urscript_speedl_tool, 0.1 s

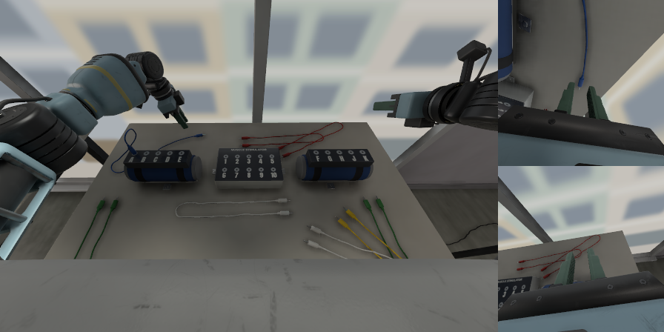R 353 257 379, -6 58 81, 100 0 8, 25. L -248 417 507, 21 98 6, -24 -1 97, 25. Base. Head 0 54. Camera 1304, 0 81 59, 100 0 0

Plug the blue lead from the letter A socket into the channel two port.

speedl(in_tool([0.000, 0.000, 0.000, 0.00, 0.00, 0.00]), a=5) # right
rq_move(198) # right
speedl(in_tool([-0.006, 0.006, 0.029, -0.02, -0.10, 0.00]), a=5) # left
rq_move(198) # left
set_base([0.000, 0.000, 0.00])
set_head([0.00, 0.00])
